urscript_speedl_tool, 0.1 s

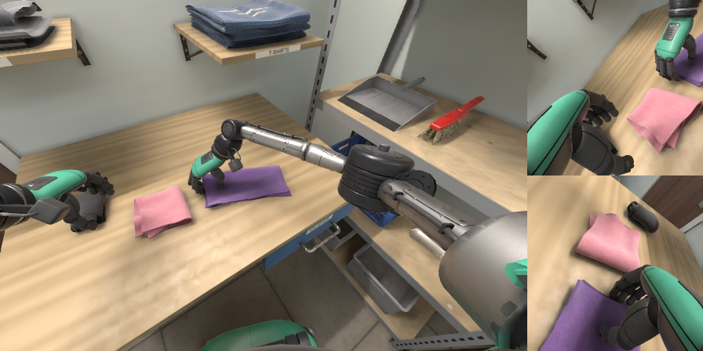R -158 500 396, 2 100 1, -97 2 -22, 43, tips 15 18 124, 21 76 126, 4 76 125, -13 77 122, -27 79 110. L -338 364 234, -1 99 15, 5 15 -99, 62, tips 15 -9 125, 21 -86 126, 4 -86 126, -13 -86 122, -27 -86 110. Base. Head -12 42. Camera 1318, 2 74 67, 100 -2 0

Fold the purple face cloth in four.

speedl(in_tool([-0.001, 0.002, 0.017, 0.00, 0.00, 0.00]), a=5) # right
rq_move(139) # right
set_thumb([0.000, 0.000, 0.000]) # right
set_index([0.000, 0.000, 0.000]) # right
set_middle([0.000, 0.000, 0.000]) # right
set_ring([0.000, 0.000, 0.000]) # right
set_little([0.000, 0.000, 0.000]) # right
speedl(in_tool([0.000, 0.000, 0.000, 0.00, 0.00, 0.00]), a=5) # left
rq_move(89) # left
set_thumb([0.000, 0.000, 0.000]) # left
set_index([0.000, 0.000, 0.000]) # left
set_middle([0.000, 0.000, 0.000]) # left
set_ring([0.000, 0.000, 0.000]) # left
set_little([0.000, 0.000, 0.000]) # left
set_base([0.000, 0.000, 0.00])
set_head([0.00, 0.00])
